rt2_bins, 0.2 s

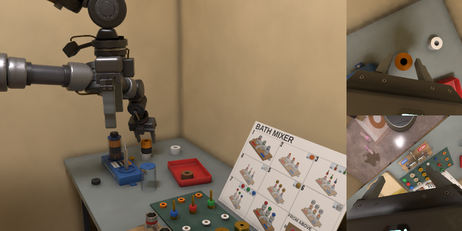R 525 -50 427, 0 0 -100, 0 100 0, 110. L 542 738 88, 12 44 -89, 96 -27 0, 59. Base. Camera 630 -770 623, 2 96 -27, 100 -3 -2

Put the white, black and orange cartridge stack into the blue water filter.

0 128 128 128 128 128 128 0 127 128 128 128 128 128 107 128 128 128
